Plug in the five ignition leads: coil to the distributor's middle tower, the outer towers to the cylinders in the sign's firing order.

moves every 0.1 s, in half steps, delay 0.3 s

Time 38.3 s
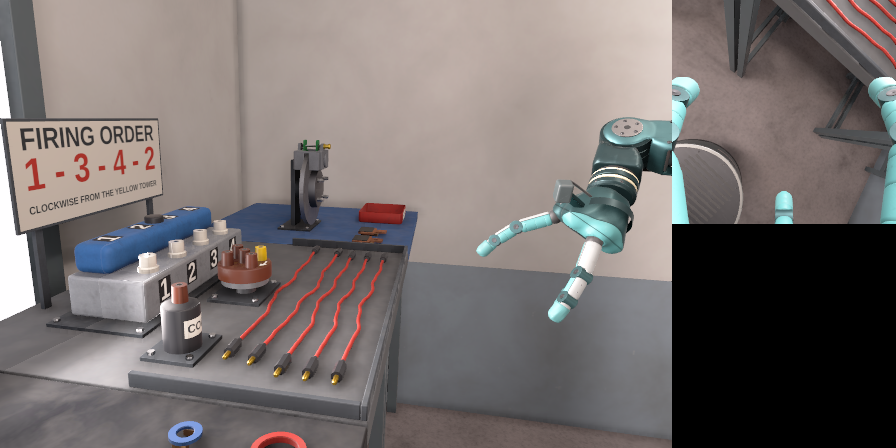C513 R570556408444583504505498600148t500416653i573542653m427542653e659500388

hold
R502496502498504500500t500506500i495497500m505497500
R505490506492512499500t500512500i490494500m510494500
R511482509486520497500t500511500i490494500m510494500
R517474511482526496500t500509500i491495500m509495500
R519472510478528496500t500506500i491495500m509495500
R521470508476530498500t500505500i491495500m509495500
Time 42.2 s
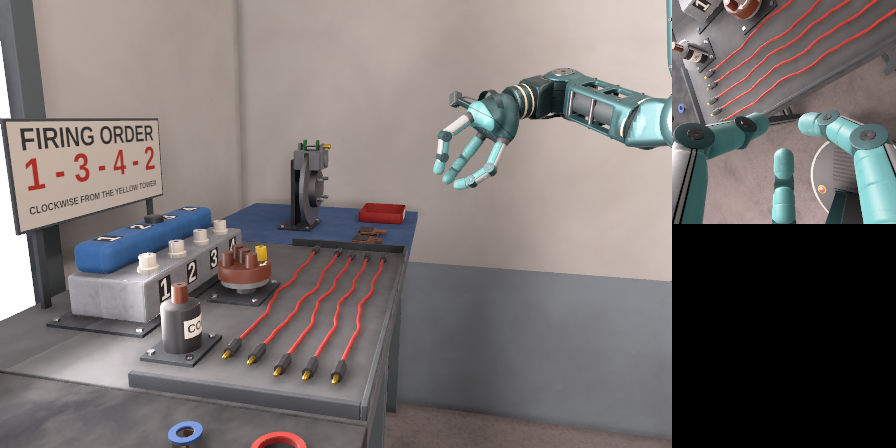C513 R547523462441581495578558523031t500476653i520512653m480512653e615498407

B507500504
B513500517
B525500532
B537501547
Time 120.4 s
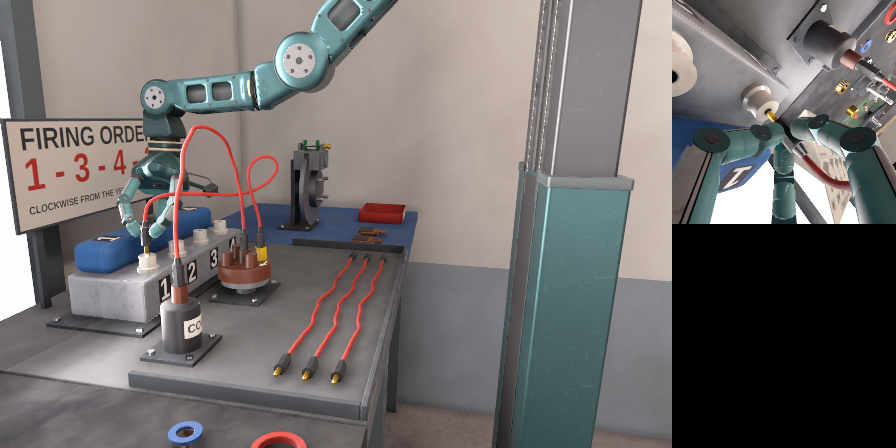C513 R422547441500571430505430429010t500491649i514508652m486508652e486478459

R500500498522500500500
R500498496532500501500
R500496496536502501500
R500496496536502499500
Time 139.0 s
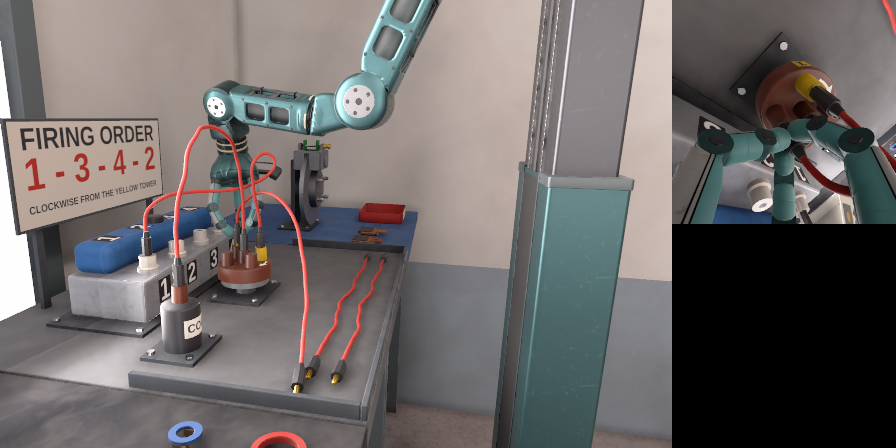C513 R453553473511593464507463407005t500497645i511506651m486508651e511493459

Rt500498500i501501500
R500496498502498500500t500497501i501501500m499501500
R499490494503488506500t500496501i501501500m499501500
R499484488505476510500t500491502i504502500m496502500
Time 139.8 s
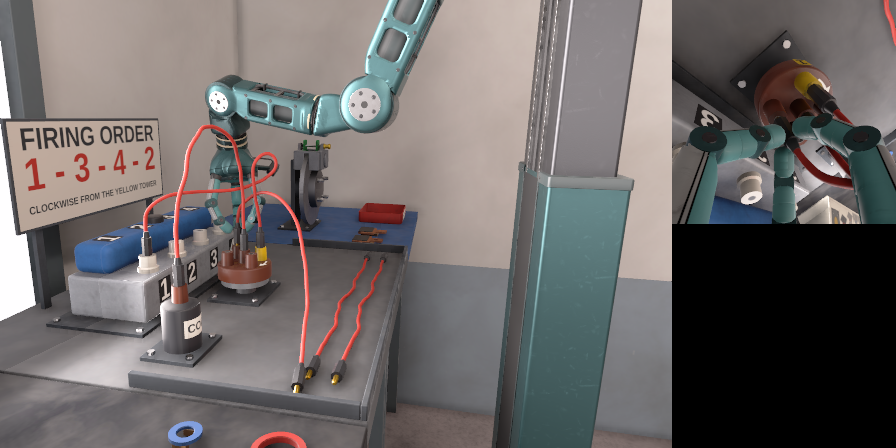C513 R453550471510595469523468408019t500488648i517510651m481511651e515495457

R502504500t500504500m504498500
R500504500t500501500i499499500
R500504500t500510495i486492494m512493493
Rt500522486i470483480m528484479
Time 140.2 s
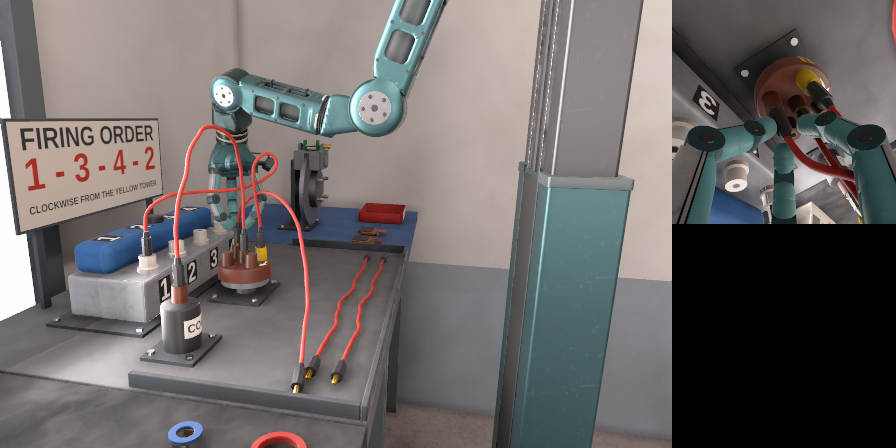C513 R453549470509596473531471410019t500484653i519511652m487508653e517496455

R500502498t500533476i461477464m538478463
R500504500t500529479i465480469m532481469
R502510502t500530478i464479466m534481466
R500518504t500532475i462478461m536479461
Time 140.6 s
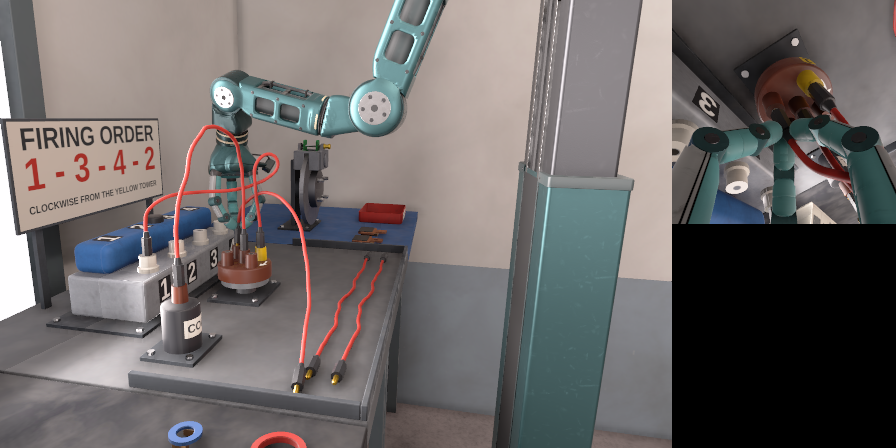C513 R453549470509596472531471410005t500490650i512507650m493504649e517496455

R500526504
R500532504
R500536504
R500540502
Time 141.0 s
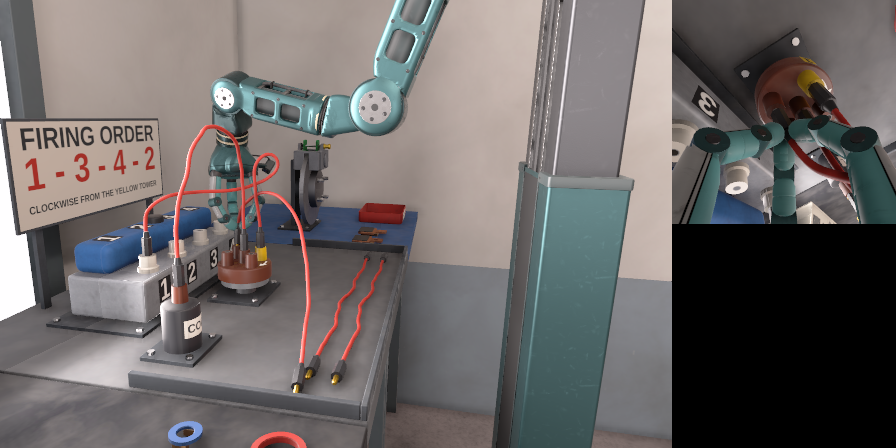C513 R453550470508596472532471410004t500491649i512507650m493504649e517495456

R504538498t500528478m537479460
R504540498
hold
R492506503500500498500
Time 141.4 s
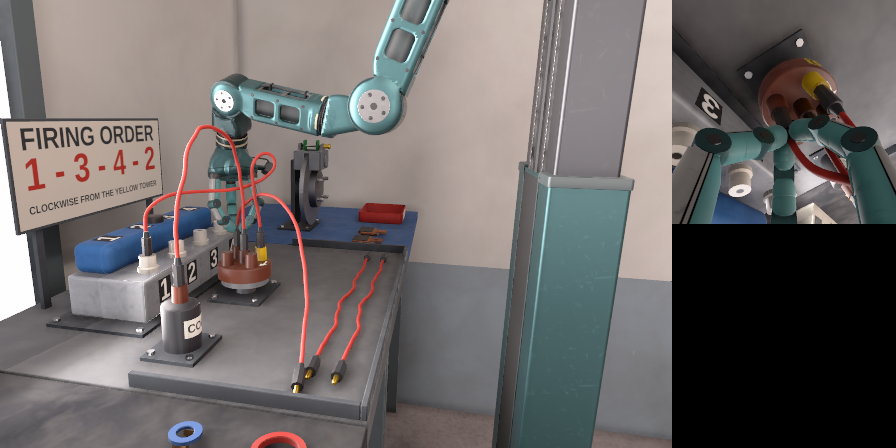C513 R452551471508596472532471410003t500494647i512507650m493504649e516495456

hold
hold
R494506501
hold
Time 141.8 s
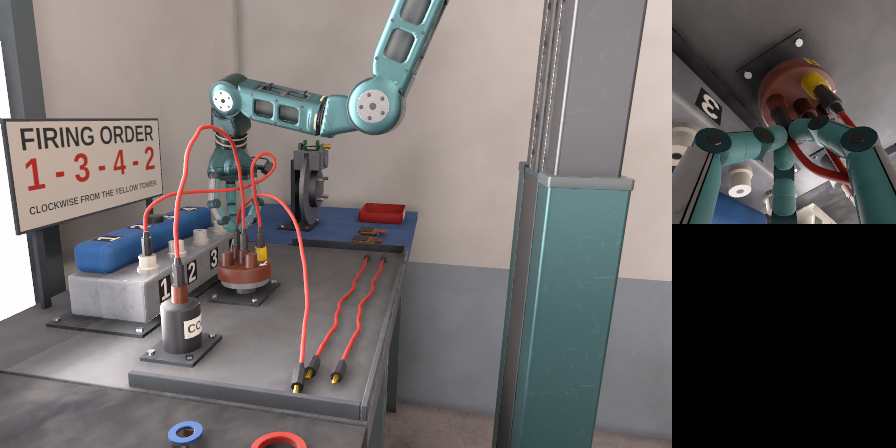C513 R452551471510595472531470410002t500494647i512507650m493504649e516495456

hold
R494506501500500502500t500523483i466480469m532481468
Rt500519488i471483477m527484476
R494504501t500513493i477487484m521488483
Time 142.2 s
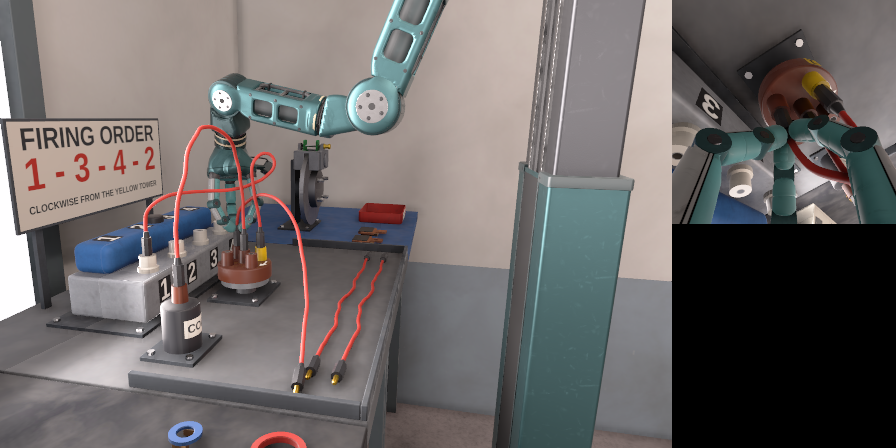C513 R452551471509596472531471410002t500494647i512507650m493504649e516495456

R494502501t500508496i483490489m515491489
R494500501t500505497i486492491m512493491
Rt500496501i495497497m502499498
R494500501t500485504i505503501m490506502
Rt500483505i508505502m487508503
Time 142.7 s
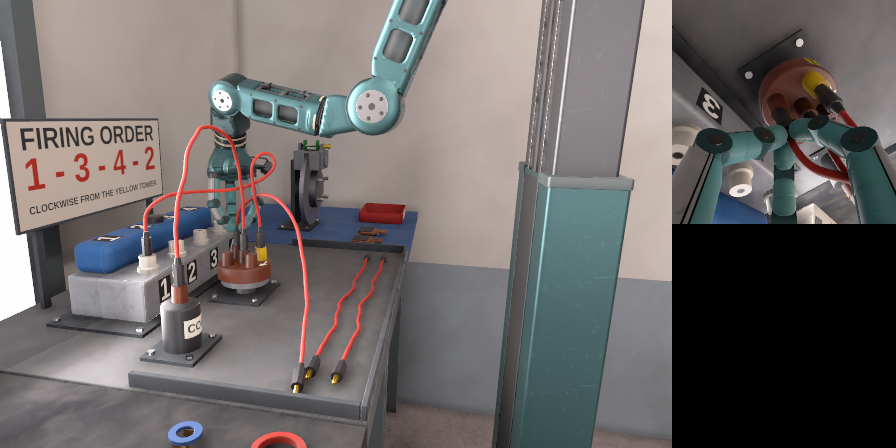C513 R452551471509596472531471410003t500494648i512507650m493504650e516495456

Rt500485504i508505502m486508503
Rt500494502m493504502
Rt500498500i502501501
hold
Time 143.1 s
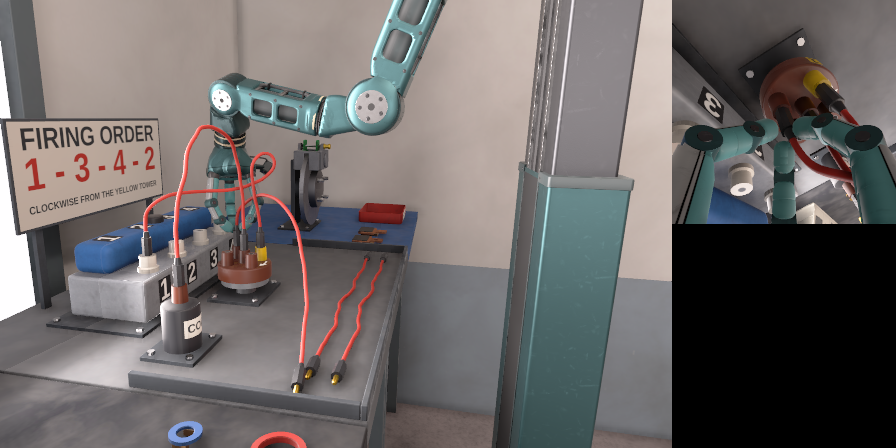C513 R451551471508596472531471410024t500479652i518510652m483510651e516495456

R500498504i499499500
R497494508496500500500
R492480521490500497500
R486464541484500495500
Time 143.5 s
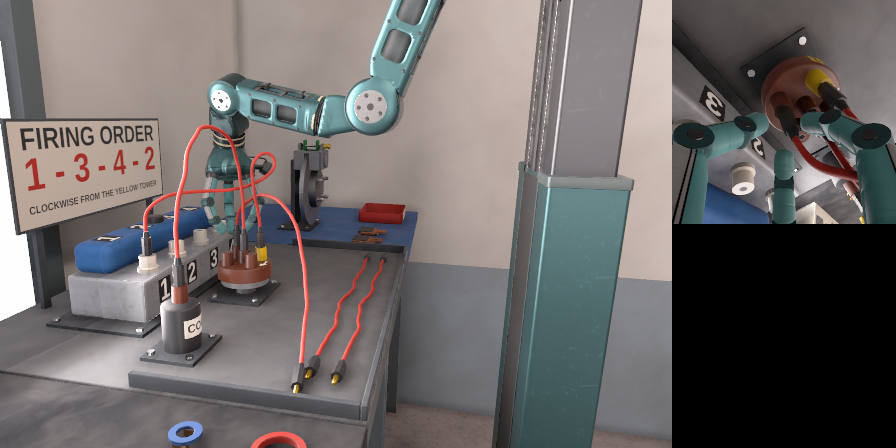C513 R451551471508596472531471410033t500476652i522512653m479512653e516495456

R497460554482502494500
R519464558486508499500
R549470558490512501500
R575472559490516503500
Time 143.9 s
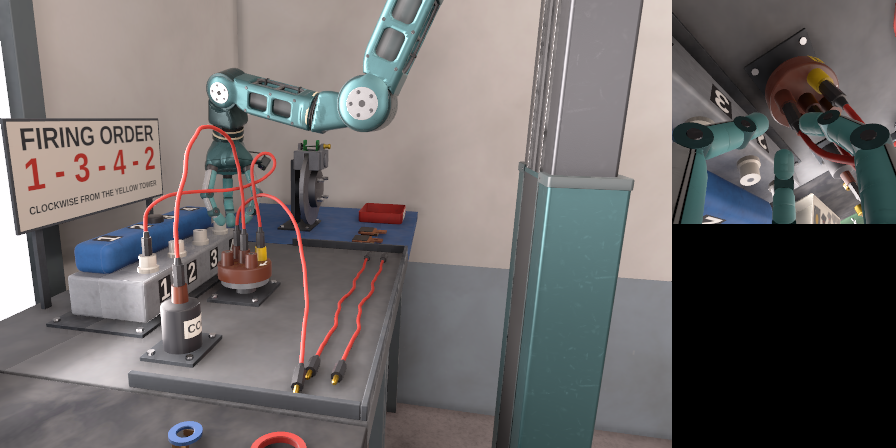C513 R449545477510593465531463412032t500476652i521512653m479512653e510492462

R600478549486520505500
R618482532481524506500
R622488502479524506500
R619492470477526506500
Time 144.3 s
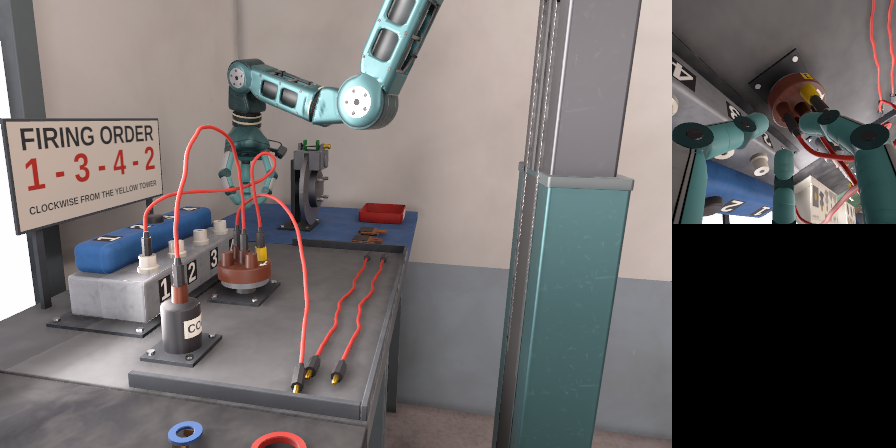C513 R461539489505589456523456413032t500476652i521512653m479512653e519495466

R602498434475526506500
R578502404474528504500
R548506386470528499500
R525508376466528495500
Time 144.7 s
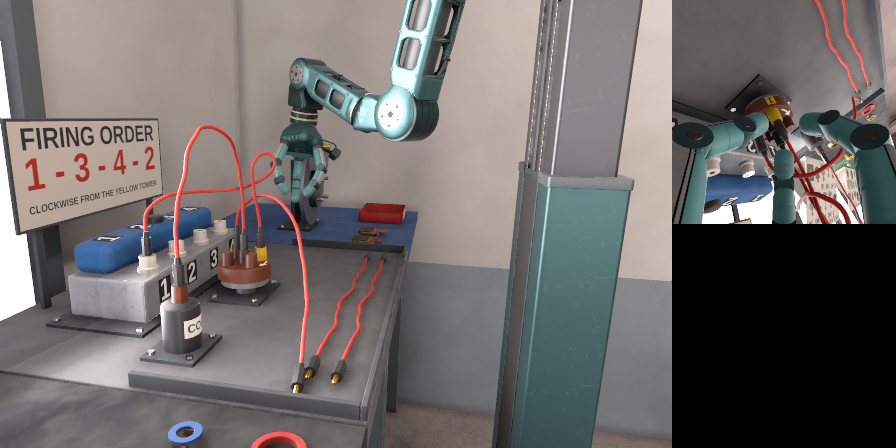C513 R485536487490581443509443418032t500476652i521512653m479512653e537499457

R507512374465530491500
R495514375465532485500
R486518380466534477500
R482522384466538469500
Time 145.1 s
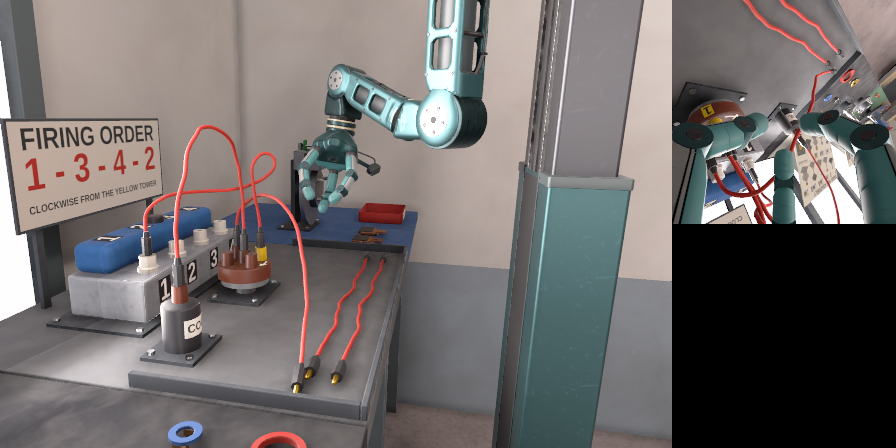C513 R494537462477567430493427432032t500476652i521512653m479512653e550499442

R481526396469540463500
R478530410475540458500
R476530424480538456500
R475528434484538454500
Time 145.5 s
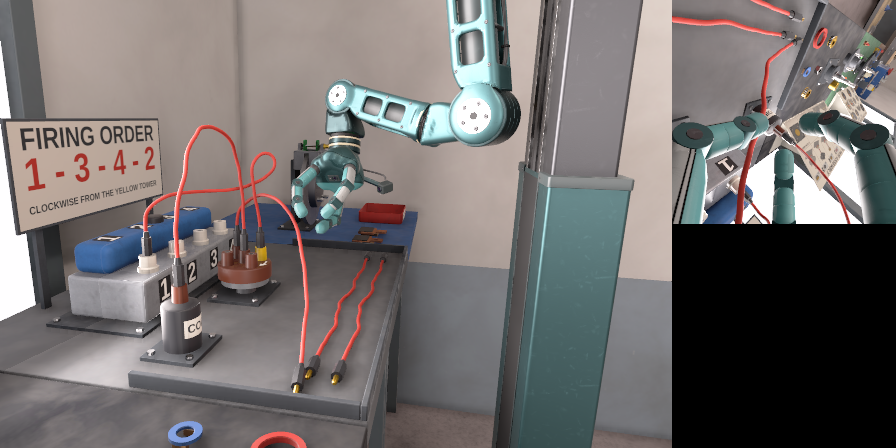C513 R492540437469555422463418457032t500476652i521512653m479512653e560498440

R477528442488540455500
R478526446492540453500
R480522452494540453500
R480520456494540453500
